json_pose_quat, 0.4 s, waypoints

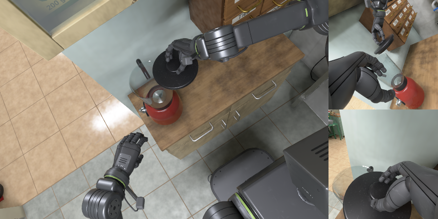R 522 76 1225, 0 51 -86, 100 -4 -2, 42, tips 13 13 104, 20 64 105, 5 70 106, -9 35 47, -18 35 43. L 365 297 1197, 25 -27 -93, -62 69 -37, 40, tips 13 -13 104, 17 -66 105, 4 -66 105, -10 -66 102, -23 -68 92. Camera 186 174 1869, 34 1 -94, -52 -83 -19
{"right": {"position": [0.522, 0.076, 1.225], "rotation": [0.188, -0.697, -0.667, -0.183], "gripper": 0.042, "thumb": [0.013, 0.013, 0.104], "index": [0.020, 0.064, 0.105], "middle": [0.005, 0.070, 0.106], "ring": [-0.009, 0.035, 0.047], "little": [-0.018, 0.035, 0.043]}, "left": {"position": [0.365, 0.297, 1.197], "rotation": [0.067, -0.349, 0.918, -0.175], "gripper": 0.040, "thumb": [0.013, -0.013, 0.104], "index": [0.017, -0.066, 0.105], "middle": [0.004, -0.066, 0.105], "ring": [-0.010, -0.066, 0.102], "little": [-0.023, -0.068, 0.092]}}

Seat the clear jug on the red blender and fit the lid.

{"right": {"position": [0.553, 0.132, 1.219], "rotation": [0.171, -0.683, -0.686, -0.185], "gripper": 0.027, "thumb": [0.014, 0.031, 0.101], "index": [0.019, 0.060, 0.105], "middle": [0.005, 0.058, 0.103], "ring": [-0.009, 0.035, 0.048], "little": [-0.018, 0.035, 0.042]}, "left": {"position": [0.364, 0.296, 1.197]}}
